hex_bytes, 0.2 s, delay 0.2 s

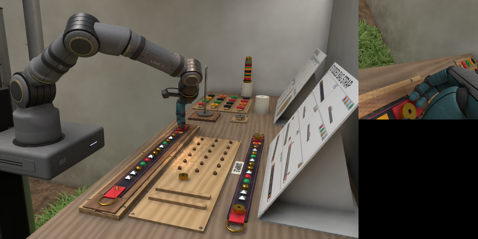R 12 321 1039, 1 100 0, -12 0 99, 26, tips 13 20 104, 20 59 106, 6 58 105. Base. Camera 1140, 0 28 96, 100 -1 0

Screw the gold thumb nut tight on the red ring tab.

8017FC81280D80830BAF7800800800800800800800800800800800800
